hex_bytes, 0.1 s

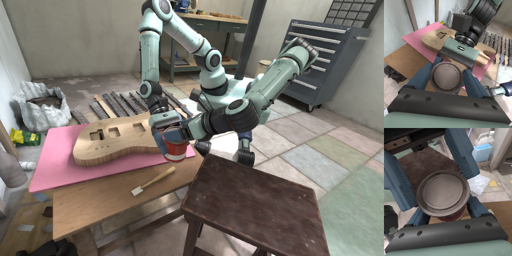R -11 391 473, 49 57 -66, -80 0 -60, 78. L -11 325 474, -68 57 45, 55 0 84, 79. Camera 546, 6 55 83, 99 -11 0

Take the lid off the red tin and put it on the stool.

7F680080880080080048182E8047DD80080080044B
